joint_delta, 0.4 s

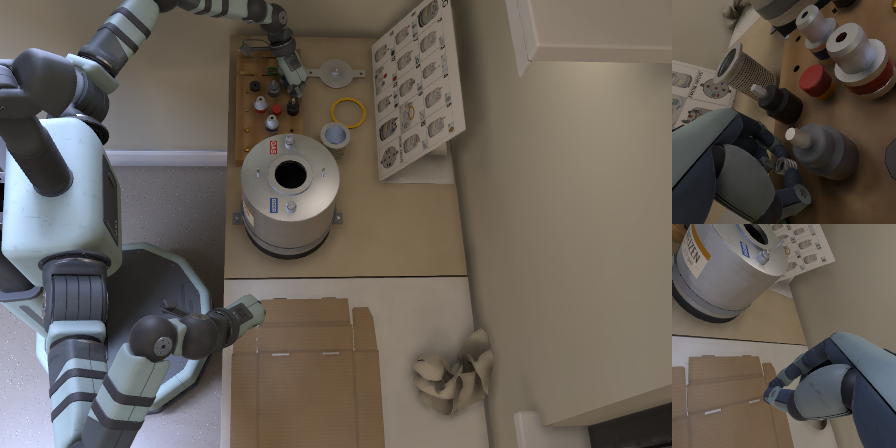R joints 159 78 67 133 78 -26 -60, 360 -263 1048, 0 0 -100, 83 56 0, 0, tips 13 37 104, 14 46 105, 5 37 57, -8 35 50. L joints 110 56 33 69 18 -46 -112, 532 397 795, -1 -1 -100, -51 86 0, 4, tips 15 -26 90, 15 -49 91, 6 -37 58, -8 -34 52. Torso joints 655. Base. Camera 372 -599 2264, 14 38 -91, 99 -14 9

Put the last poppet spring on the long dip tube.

R500500500500500500500501t500502499i500497499m500500500r500500500 L523502492510512498500497t500497499i501502499m500500499r500499499 B500500500
